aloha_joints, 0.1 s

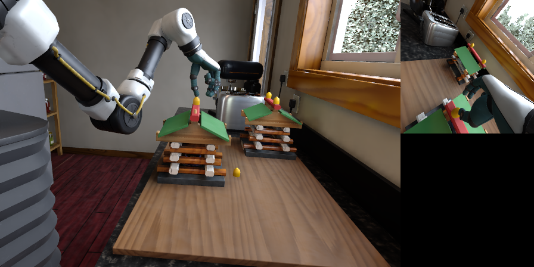R joints 44 3 96 -20 -107 25, 553 -305 254, 1 0 -100, 79 -61 0, 31, tips 16 25 123, 24 70 126, 6 70 125, -10 40 66, -21 40 59. Torso joints 460. Base. Camera -252 -615 366, 89 35 -28, 38 -92 6
[0.768, 0.045, 1.669, -0.346, -1.873, 0.439, 0.32, 0.016, 0.025, 0.123, 0.024, 0.070, 0.126, 0.006, 0.070, 0.125, -0.010, 0.040, 0.066, -0.021, 0.040, 0.059, 0.460, 0.000, 0.000, 0.000]

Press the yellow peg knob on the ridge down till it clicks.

[0.721, 0.041, 1.657, -0.351, -1.824, 0.450, 0.33, 0.015, 0.024, 0.125, 0.024, 0.071, 0.126, 0.006, 0.070, 0.125, -0.010, 0.040, 0.065, -0.022, 0.040, 0.058, 0.460, 0.000, 0.000, 0.000]
